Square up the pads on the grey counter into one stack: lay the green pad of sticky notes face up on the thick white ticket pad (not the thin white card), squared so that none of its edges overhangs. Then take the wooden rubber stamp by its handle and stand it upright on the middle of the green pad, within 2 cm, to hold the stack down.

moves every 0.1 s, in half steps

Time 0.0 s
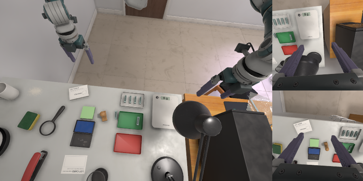C566 R442625340500600500599500489080e423572392 L574604286500600500599500489080e596543337

hold
R497508480498500501500 L508500504
R492518450494500500500 L521500510
R488528419487500500500 L529500515
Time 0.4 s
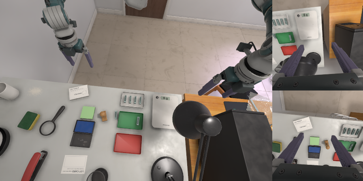C566 R441627334500600497599500489080e424573389 L576604287500600500599500489080e597543338

R483536402484498502500 L532500518
R481540390479498501500 L532500518
R481540383475498503500 L534500517
R480538388475498503500 L532500518
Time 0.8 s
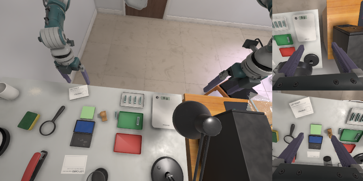C566 R437635313499599484600499490080e428574378 L583604291500600500599500489080e602543342

R482536392478498504500 L534500517
R484534404482500502500 L532500518
R487528417485500501500 L531500516
R491518446490500502500 L524500513
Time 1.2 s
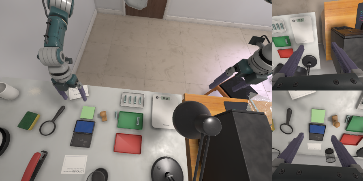C566 R434641295498597474600500491080e435573366 L589604294500600500599500489080e606541346

R494508472 L513500506
hold
hold
hold
R500502500
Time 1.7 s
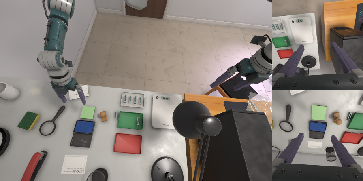C566 R434642293497596473600500491080e436572364 L590604294500600500599500489080e607541347

R500508500e500506500 L500508500e500506500
R500518500e500518500 L500520500e500518500
R500532500e500534500 L500534500e500532500
R500544500e500542500 L500544500e500542500
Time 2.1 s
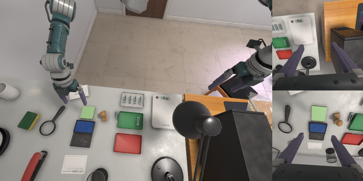C566 R434646293497596473600500491080e436575364 L590608294500600500599500489080e607544347

R500556500e503546497 L500554500e500548500
R500556500e503546497 L500554500e500550500
R500548500e502546499 L500550500e500548500
R500544500e500546500 L500544500e500546500
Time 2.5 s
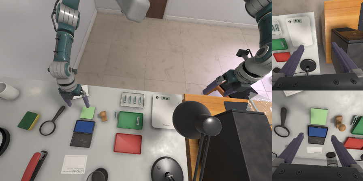C566 R434656293497596473600500491080e437584363 L590618294500600500599500489080e607554347

R500544500e500546500 L500544500e500544500
R500548500e500546500 L500546500e500546500
R500546500e500546500 L500546500e500546500
R500546500e500546500 L500546500e500546500
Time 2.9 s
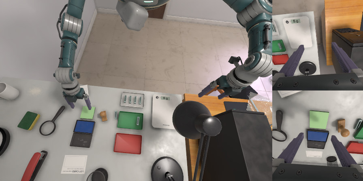C566 R434665293497596473600500491080e437594363 L590627294500600500599500489080e607563347

R500544500e500546500 L500544500e500544500
R500546500e500546500 L500546500e500546500
R500546500e500546500 L500546500e500546500
R500544500e500546500 L500544500e500544500
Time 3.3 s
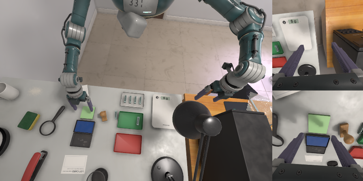C566 R434675293497596473600500491080e437603363 L590637294500600500599500489080e607572347

R500544500e500546500 L500542500e500544500
R500542500e498544501 L500542500e501544502
R500534500e496544501 L500536500e503542501
R500522500e494534502 L500524500e503530501
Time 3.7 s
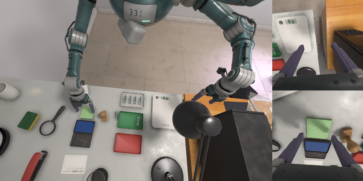C566 R434682293497596473600500491080e437611364 L590644294500600500599500489080e607580347

hold
hold
hold
hold
R502510499
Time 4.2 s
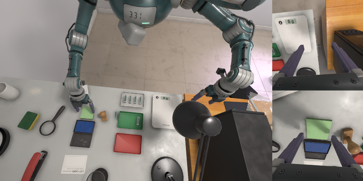C566 R434683293497596473600500491080e436613364 L590645294500600500599500489080e607582347

R502518499
R502528499
R500530500 L500500500
R500530500
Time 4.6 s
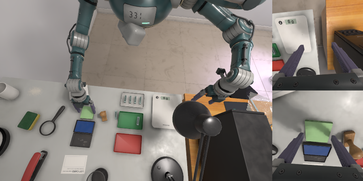C566 R434687293497596473600500491080e438614363 L590645294500600500599500489080e607582347

R500524500500500500490
R502516499
R500508500
R500504500
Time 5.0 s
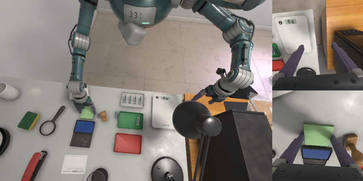C566 R434691293498596473600500491075e440613361 L590645294500600500599500489080e607582347

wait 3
R500504500500500500490
hold
hold
R499484503
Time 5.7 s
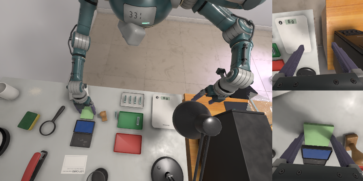C566 R434691293498596473600500491075e440613361 L590645294500600500599500489080e607582347

R496464508500498500500
R482448528500492500500
R469450554500486500500
R456468578501478497500
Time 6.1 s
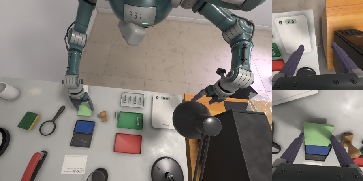C566 R431683298499596472600500496075e432614369 L590645294500600500599500489080e607582347

R451488588501472497500
R448500591502470499500
R449502589500472500500
R456506578500476500500
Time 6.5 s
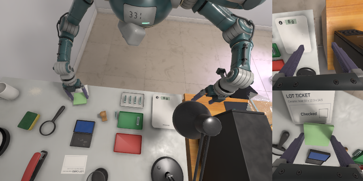C566 R422681315504596473599499514075e421611386 L590645294500600500599500489080e607582347

R461510568500480500500
R469514554500486500500
R475514541500492500500
R484510525
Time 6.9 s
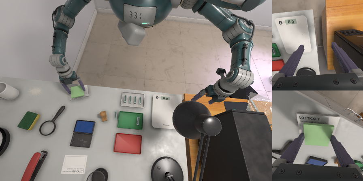C566 R415683327507596473597499525075e416607395 L590645294500600500599500489080e607582347

R493504511503498501500
hold
R499500498500500500500
R500500500
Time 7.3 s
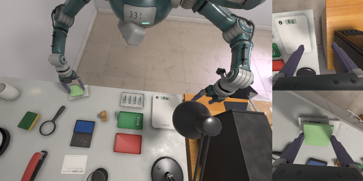C566 R414684328507596474597500526075e416606395 L590645294500600500599500489080e607582347

hold
hold
R502508499
R504516499
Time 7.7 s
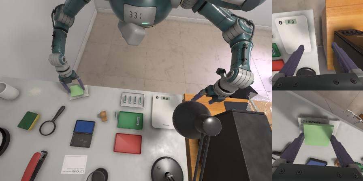C566 R414684328507596474597499525075e416607395 L590645294500600500599500489080e607582347

R504520499
R502518499
R500514500
R500510500500500500510
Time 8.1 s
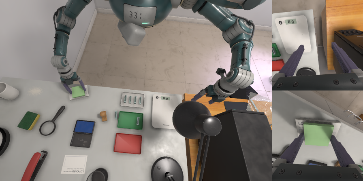C566 R415688328508596474597499525075e417608394 L590645294500600500599500489080e607582347

R500506500
hold
hold
hold
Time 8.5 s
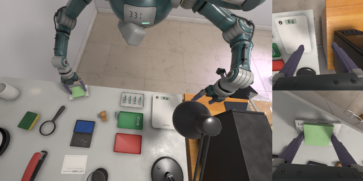C566 R415689328508596474597499525080e418609394 L590645294500600500599500489080e607582347

hold
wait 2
R500484500
R501466497
R513446484
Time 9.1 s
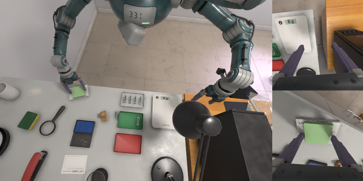C566 R415686328508596474597499525080e417607395 L590645294500600500599500489080e607582347

R531434469501500502480
R554438450
R569450437
R578462429
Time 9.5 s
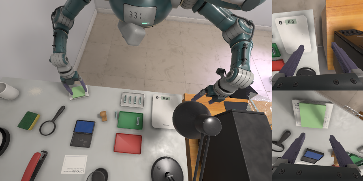C566 R424674319506596474597500525066e417607389 L590645294500600500599500489080e607582347

R581466426
R583470425
R583476425
R583486425500500500500
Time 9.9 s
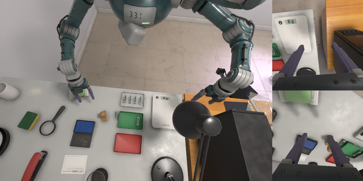C566 R440668304507596474597500525060e425612375 L590645294500600500599500489080e607582347

R580496426
R572500434
R564502443500500500500
R553502453
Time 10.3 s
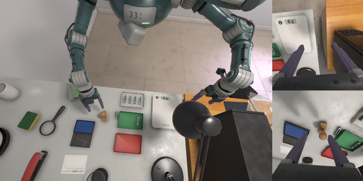C566 R454668291506597475597500525060e437611360 L590645294500600500599500489080e607582347

R540502464
R523500477500500500500
hold
hold
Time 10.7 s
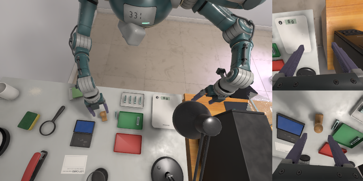C566 R460668286506597475597500525060e443610355 L590645294500600500599500489080e607582347

R501502502
hold
hold
R500514500
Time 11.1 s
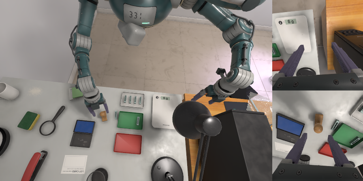C566 R460668286506597475597500525060e443610355 L590645294500600500599500489080e607582347

R500530500
R503544501
R501550502
R500548500
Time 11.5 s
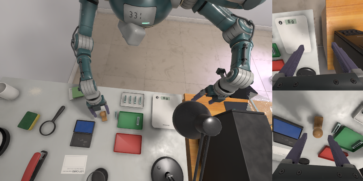C566 R460676286506597475597500525060e445611355 L590645294500600500599500489080e607582347

R500540500500500500466
R500526500
R500514500
R499506498
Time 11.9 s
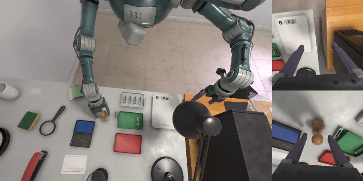C566 R460682286506597475597500525060e447611355 L590645294500600500599500489080e607582347

hold
R500500500
hold
hold
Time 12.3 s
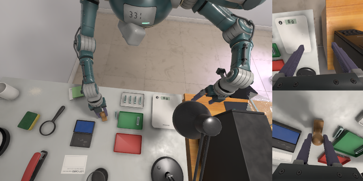C566 R460682286506597475597500525030e447611354 L590645294500600500599500489080e607582347

R500500500500500500493
hold
hold
R498474501
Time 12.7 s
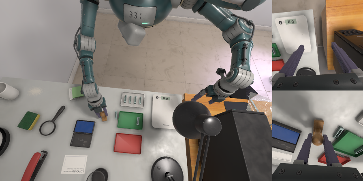C566 R460682286506597475597500525030e447611354 L590645294500600500599500489080e607582347

R492450507
R469436526
R444444550
R422466571
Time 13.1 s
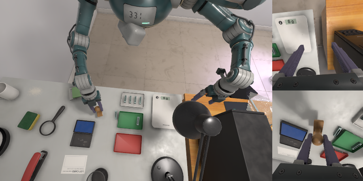C566 R453670292506596474597500525030e438612360 L590645294500600500599500489080e607582347

R410486580
R407498583
R407500583
R409502582
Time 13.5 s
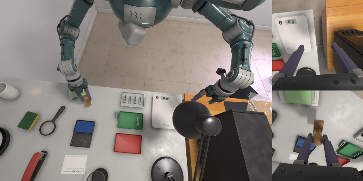C566 R437670307507597475597500525030e424611377 L590645294500600500599500489080e607582347

R412504579
R420508572
R428512565
R442514551
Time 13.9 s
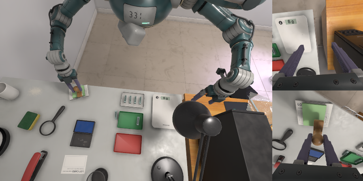C566 R420671323507597475597500525030e414605391 L590645294500600500599500489080e607582347

R455512540500500500500
R472508523
hold
hold
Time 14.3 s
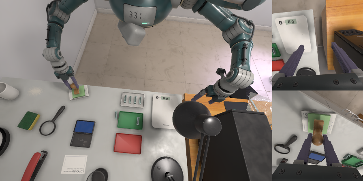C566 R415673327507597475597500526030e412602396 L590645294500600500599500489080e607582347

hold
R502508499
R502514499502500499500
R502520499
R500518500
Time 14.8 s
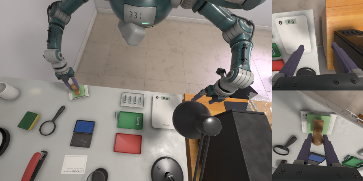C566 R415675327507597476597499526030e413603395 L590645294500600500599500489080e607582347

R501516502
R500510500
hold
hold
